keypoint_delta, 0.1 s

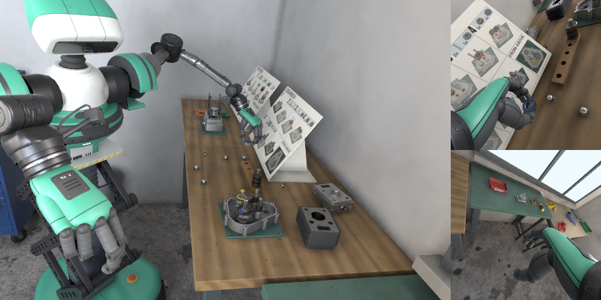R -165 350 345, 0 100 1, 86 1 -52, 58, tips 15 10 125, 24 83 125, 6 84 126, -10 40 66, -22 39 59. L 148 505 1167, -1 100 0, -87 0 49, 28, tips 15 -25 124, 24 -68 125, 7 -68 125, -9 -40 59, -21 -39 54. Base. Camera 574, 4 43 90, 100 -10 0

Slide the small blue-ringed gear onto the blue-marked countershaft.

R501500500495501502503501497t500500500i500500500m500500500r500500500l500500500 L532461477514501492488501507t501483496i499508498m499509497r500499498l500499499 B500500500
